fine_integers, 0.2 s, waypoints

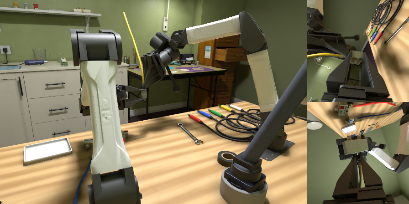R 421 -7 180, -6 90 -42, -99 1 17, 11. L 395 21 160, -9 -100 -1, -17 2 -98, 27. Camera -194 421 363, 76 -58 -31, -60 -80 2
42079,-734,18011,-14663,16514,11119,1077,39452,2084,15971,885,-21041,20732,2699

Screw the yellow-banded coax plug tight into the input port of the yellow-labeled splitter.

41929,-773,17965,-14039,16866,10725,863,39349,2058,15934,863,-21014,20676,1698
